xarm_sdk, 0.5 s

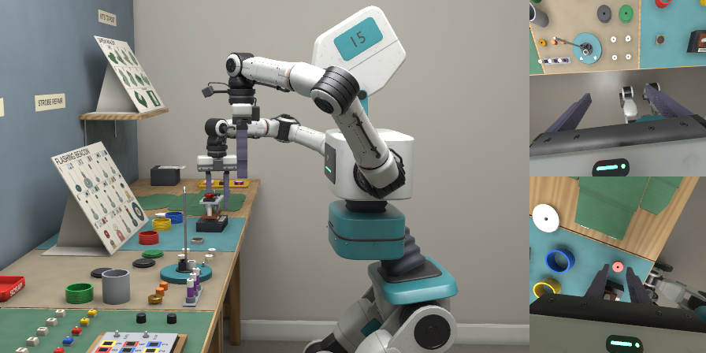R 472 -303 50, 0 0 -100, -99 -11 0, 41. L 397 193 243, 0 0 -100, 0 -100 0, 128. Base. Camera 414 1798 476, -5 -99 -15, -100 5 0
right.set_servo_cartesian([471.7, -303.0, 49.8, 179.8, 0.0, -83.5])
right.set_gripper_position(270)
left.set_servo_cartesian([396.5, 192.8, 242.5, 179.9, 0.0, 0.1])
left.set_gripper_position(850)
base.move(0.0, 0.0, 0.0)

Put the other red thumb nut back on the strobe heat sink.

right.set_servo_cartesian([470.7, -302.6, 32.1, 179.8, 0.0, -83.0])
left.set_servo_cartesian([396.6, 192.7, 242.3, 180.0, 0.0, 0.1])
